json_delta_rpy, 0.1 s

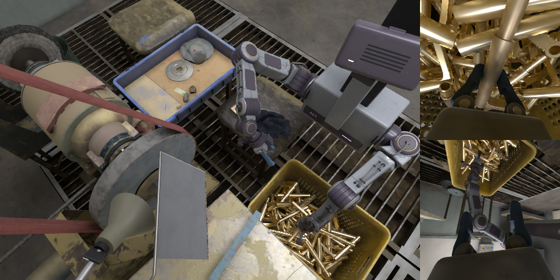R 343 -94 606, -21 62 -75, -77 -58 -27, 66. L 342 192 161, -5 -3 -100, 2 -100 3, 19. Base. Camera 772 67 1545, -29 -36 -89, -72 69 -5

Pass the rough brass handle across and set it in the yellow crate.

{"left": {"grip": 0.55}}
